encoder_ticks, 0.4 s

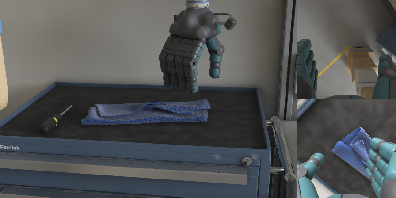R joints -33 93 77 103 -60 -123, 238 -754 106, -1 -1 -100, -14 99 -1, 111, tips 0 -71 181, 43 66 184, 14 66 184, -14 66 184, -43 66 184. L joints 49 13 57 15 -104 97, 652 241 98, 0 0 -100, 0 -100 0, 156, tips 0 97 180, 43 -93 183, 14 -93 183, -14 -93 183, -43 -93 183. Torso joints 728. Camera -586 -41 407, 79 -53 -32, -56 -82 -3
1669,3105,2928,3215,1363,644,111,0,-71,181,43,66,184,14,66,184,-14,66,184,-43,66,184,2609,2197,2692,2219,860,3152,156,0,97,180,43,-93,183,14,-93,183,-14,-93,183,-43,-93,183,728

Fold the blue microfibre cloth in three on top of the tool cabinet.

1689,3096,2909,3209,1343,870,79,0,-53,181,43,49,184,14,49,184,-14,49,184,-43,49,184,2609,2197,2692,2219,860,3152,156,0,97,180,43,-93,183,14,-93,183,-14,-93,183,-43,-93,183,728
